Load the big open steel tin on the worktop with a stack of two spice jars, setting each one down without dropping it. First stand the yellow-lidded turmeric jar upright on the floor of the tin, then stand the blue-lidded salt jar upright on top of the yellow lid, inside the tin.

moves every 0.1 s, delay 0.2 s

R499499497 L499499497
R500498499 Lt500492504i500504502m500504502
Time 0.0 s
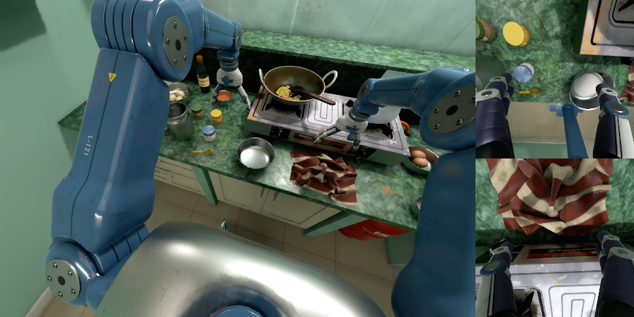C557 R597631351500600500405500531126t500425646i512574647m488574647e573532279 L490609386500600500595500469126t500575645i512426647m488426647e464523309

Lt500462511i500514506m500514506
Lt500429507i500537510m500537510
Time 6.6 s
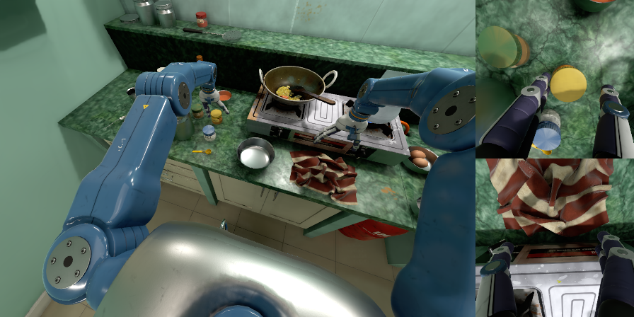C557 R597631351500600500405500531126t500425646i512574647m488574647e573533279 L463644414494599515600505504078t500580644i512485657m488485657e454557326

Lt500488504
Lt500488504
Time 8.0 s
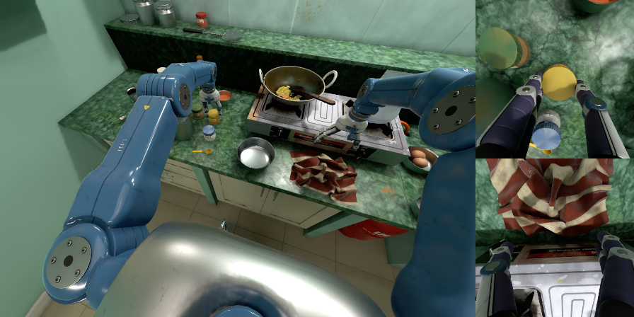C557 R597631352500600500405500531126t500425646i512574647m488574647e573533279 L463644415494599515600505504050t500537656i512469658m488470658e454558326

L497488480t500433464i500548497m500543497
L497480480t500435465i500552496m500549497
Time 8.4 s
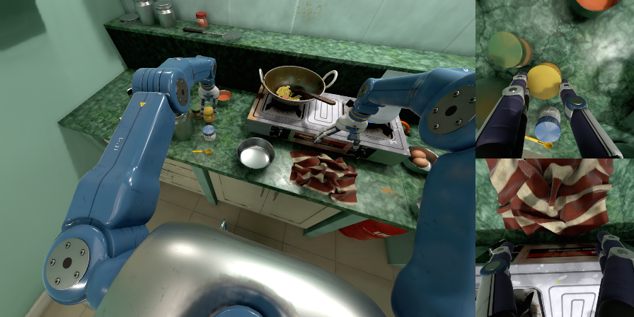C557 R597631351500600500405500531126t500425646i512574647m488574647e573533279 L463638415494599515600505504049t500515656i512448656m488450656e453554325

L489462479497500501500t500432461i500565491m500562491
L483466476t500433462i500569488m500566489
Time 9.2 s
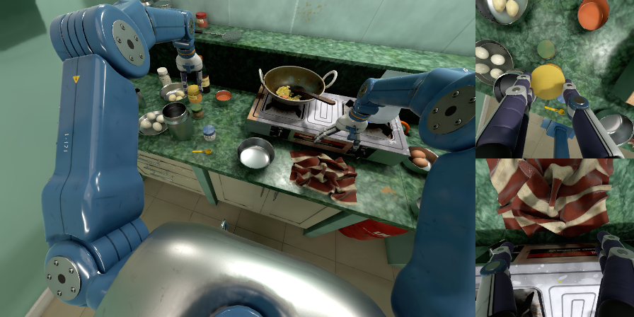C557 R597631352500600500405500531126t500425646i512574647m488574647e573533279 L449603408495598517600504504048t500523656i512456657m488458657e440527315

L462497479t500419456
L469498483i500566482
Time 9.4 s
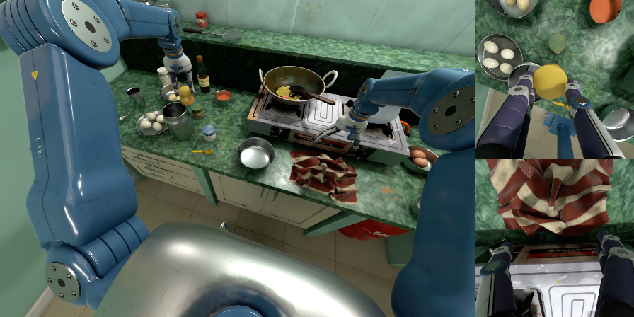C557 R597631352500600500405500531126t500425646i512574647m488574647e573533279 L440602402495599516600504504048t500526657i512459657m488462658e432522310

L477499487t500418455
L485499490i500566482
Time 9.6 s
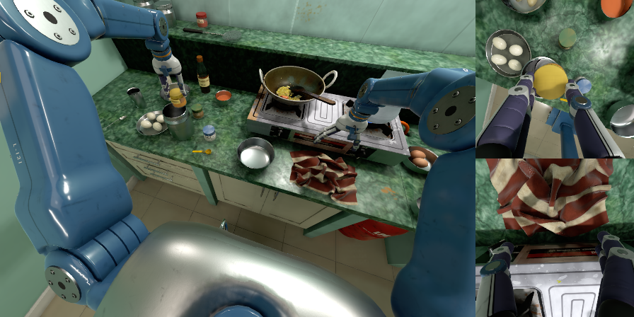C557 R597631352500600500405500531126t500425646i512574647m488574647e573533279 L432602398495599516600504503048t500526657i512460657m488462658e425520306

Lt500417454
Lt500417453
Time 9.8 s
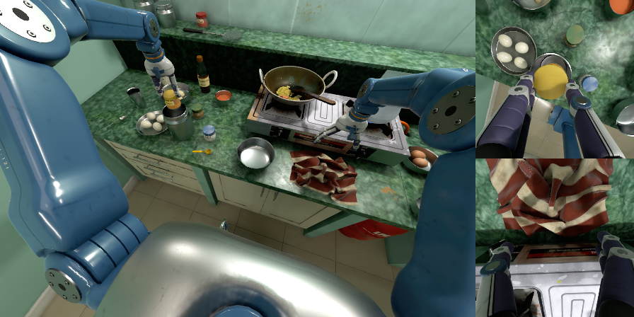C557 R597631352500600500405500531126t500425646i512574647m488574647e573533279 L427602396495599516600504503048t500526657i512460657m488462658e420520304

L498499496t500416452
hold
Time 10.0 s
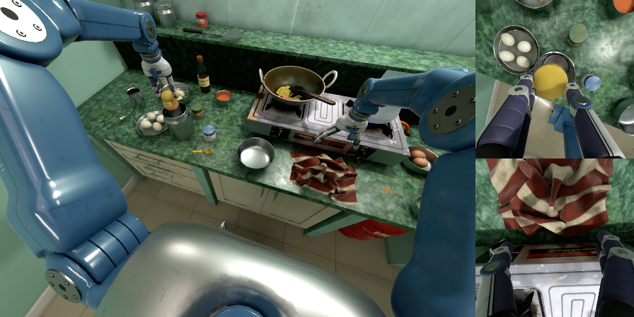C557 R597631352500600500405500531126t500425646i512574647m488574647e573533279 L426602395495599516600505504048t500527657i512460657m488462658e418520304

Lt500415451
hold
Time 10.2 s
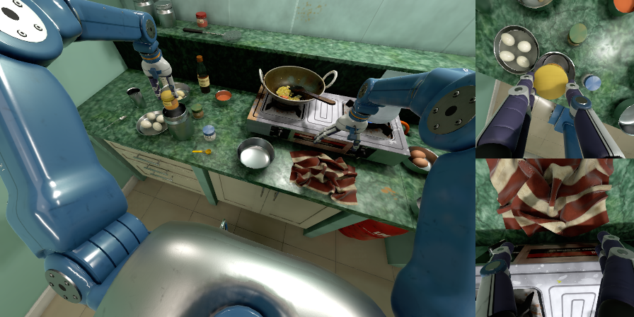C557 R597631351500600500405500531126t500425646i512574647m488574647e573533279 L426602395495599515600505504048t500527657i512460657m488462658e418520304

L498500496t500415450
L498506496
L497513497t500414448
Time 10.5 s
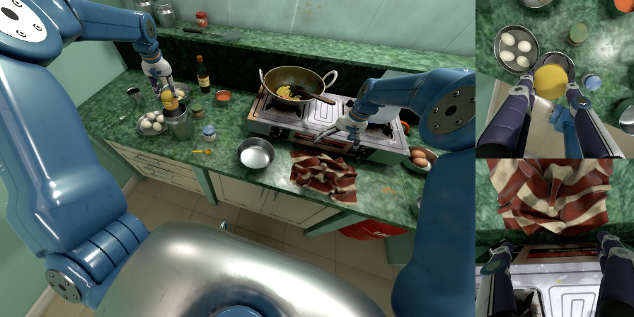C557 R597631352500600500405500531126t500425646i512574647m488574647e573533279 L426602395495599515600505504048t500527657i512460657m488462658e418520304

L497520497
L497525496t500414447
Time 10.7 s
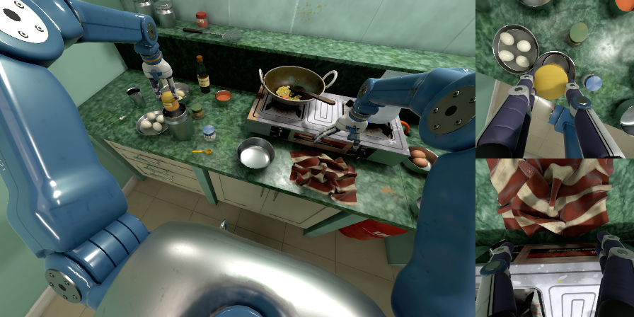C557 R597631352500600500405500531126t500425646i512574647m488574647e573533279 L426604395495599515600505504048t500527657i512460657m488462658e418520304

L497528496
L498529496t500413446
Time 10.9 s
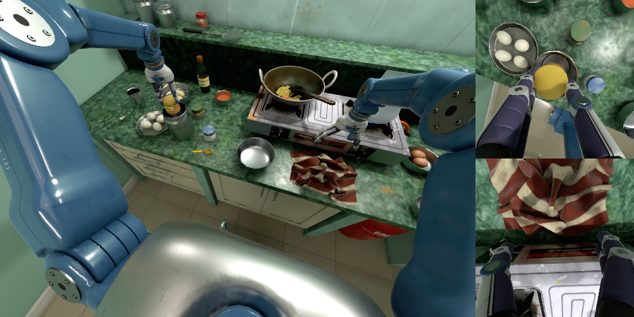C557 R597631352500600500405500531126t500425646i512574647m488574647e573533279 L426609395495599515600505504048t500527657i512460657m488462658e418522305

L498530496
L497531496t500413445
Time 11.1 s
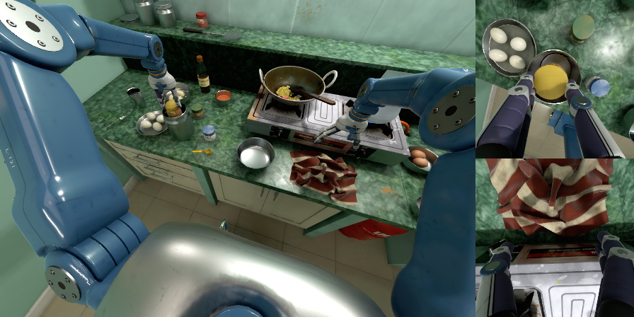C557 R597631352500600500405500531126t500425646i512574647m488574647e573533279 L425616395495599515600505504048t500527657i512460657m488462658e418524307

L496530497
L495529497
